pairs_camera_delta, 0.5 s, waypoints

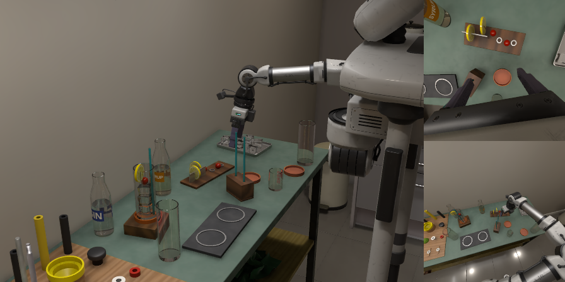R 82 -7 1819, -18 92 36, 26 -31 91, 96. Base. Camera 1701, -1 -92 -39

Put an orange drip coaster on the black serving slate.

position x=+48 y=+89 z=+30 rotation rx=+1.0 ry=+2.1 rz=-9.9
